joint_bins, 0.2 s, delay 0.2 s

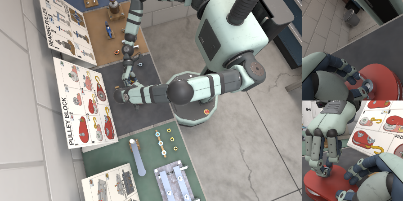R joints 88 35 44 91 -23 -15 -44, 486 -14 35, -30 73 -62, 84 51 20, 20, tips 15 24 104, 20 56 105, 5 57 105, -8 34 55. L joints 107 2 29 67 1 -69 -132, 478 42 48, -1 -1 -100, 81 58 -1, 15, tips 17 -28 103, 19 -56 105, 5 -56 105, -8 -34 55. Torso joints 710. Base. Camera 526 369 957, -10 -28 -95, -95 32 1

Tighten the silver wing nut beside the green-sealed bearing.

128 128 128 127 128 127 129 97 128 128 128 128 128 128 128 128 128 128 128 128 130 156 150 158 147 175 161 200 128 134 126 128 124 128 128 127 128 128 128 128 127 128 128 128
